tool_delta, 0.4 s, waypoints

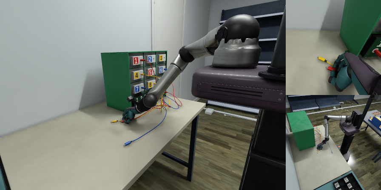R -130 422 757, -49 85 -19, -43 -4 90, 0, tips 19 36 105, 19 58 107, 6 43 67, -10 40 59, -21 40 54. Base. Camera 418, -1 31 95, 100 3 0

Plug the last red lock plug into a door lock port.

R512500481500500500500t500512493i502487493m500501496r500501498l500502497 B500500500
